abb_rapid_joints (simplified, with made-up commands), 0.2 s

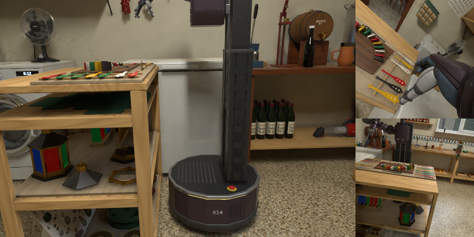R joints 151 74 -130 139 82 -74 64, 388 -230 1123, 0 0 -100, 100 0 0, 78, tips 13 -10 103, 16 89 104, 3 73 104, -11 78 103, -23 83 88. Torso joints 685. Base. Camera 141 1358 944, 4 -96 -27, -100 -4 -2
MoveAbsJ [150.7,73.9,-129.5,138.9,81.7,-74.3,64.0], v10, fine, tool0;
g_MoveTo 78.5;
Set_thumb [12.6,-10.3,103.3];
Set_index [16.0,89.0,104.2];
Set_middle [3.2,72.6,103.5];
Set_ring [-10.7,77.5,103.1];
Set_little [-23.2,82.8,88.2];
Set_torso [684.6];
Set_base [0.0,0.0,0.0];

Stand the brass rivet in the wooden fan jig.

g_MoveTo 60.6;
Set_index [13.8,89.0,104.3];
Set_middle [5.2,35.6,66.5];
Set_ring [-8.7,33.5,59.1];
Set_little [-17.2,30.9,61.2];
